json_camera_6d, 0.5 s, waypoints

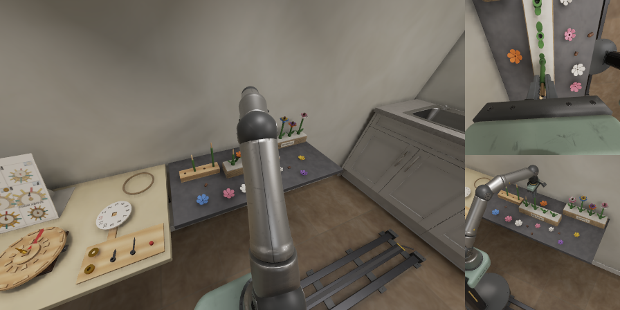R 77 -85 817, 0 77 63, 35 59 -72, 11. Base. Camera 665, 0 -78 -63
{"arm": {"position": [0.077, -0.085, 0.817], "rotation": [0.935, -0.225, 0.274, 0.354, 0.592, -0.724], "gripper": 0.011}, "base": [0.000, 0.000, 0.000]}

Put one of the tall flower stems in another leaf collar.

{"arm": {"position": [0.076, -0.081, 0.820], "rotation": [0.932, -0.226, 0.282, 0.362, 0.593, -0.719], "gripper": 0.000}, "base": [0.000, 0.001, 0.000]}
